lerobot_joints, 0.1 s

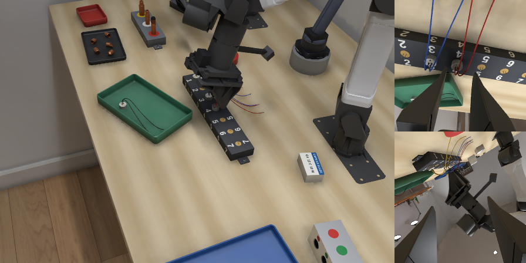R joints 8 -19 142 26 19 -39, 259 -118 899, 3 96 -28, -94 12 30, 75. L joints 35 1 118 48 102 39, 303 137 835, 30 4 -95, -9 100 1, 38. Camera 591 813 1450, -24 -67 -70, -96 29 4
{"right_j1.pos": 8.0, "right_j2.pos": -18.9, "right_j3.pos": 142.3, "right_j4.pos": 25.8, "right_j5.pos": 18.8, "right_j6.pos": -39.2, "right_grip.pos": 100, "left_j1.pos": 35.3, "left_j2.pos": 1.4, "left_j3.pos": 117.7, "left_j4.pos": 47.9, "left_j5.pos": 101.6, "left_j6.pos": 39.2, "left_grip.pos": 51}

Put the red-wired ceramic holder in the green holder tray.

{"right_j1.pos": 8.0, "right_j2.pos": -18.9, "right_j3.pos": 142.3, "right_j4.pos": 25.8, "right_j5.pos": 18.8, "right_j6.pos": -39.2, "right_grip.pos": 100, "left_j1.pos": 35.4, "left_j2.pos": 1.4, "left_j3.pos": 118.5, "left_j4.pos": 46.6, "left_j5.pos": 101.7, "left_j6.pos": 39.6, "left_grip.pos": 51}
